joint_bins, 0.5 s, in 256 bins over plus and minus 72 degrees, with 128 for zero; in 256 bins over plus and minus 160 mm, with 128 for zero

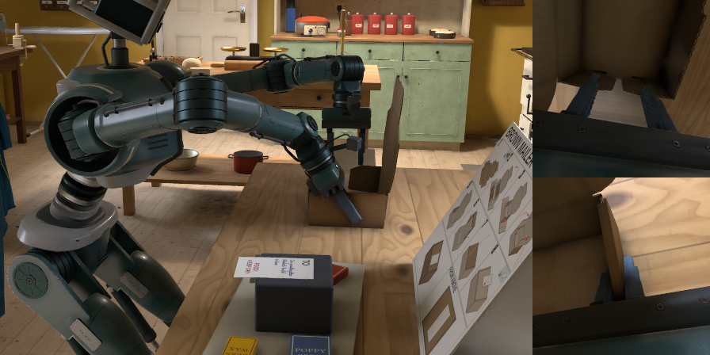R joints 110 28 -116 103 -111 59 -102, 558 -93 27, 56 5 -83, 9 -100 0, 10. L joints 98 32 -85 84 99 -93 -35, 520 128 87, 3 -13 -99, -100 -3 -3, 57. Torso joints 248. Base. Camera 646 -1493 500, -18 94 -27, 98 19 1

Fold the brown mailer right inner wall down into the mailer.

129 123 125 126 127 135 127 84 128 128 128 128 128 128 128 132 128 128 128 128
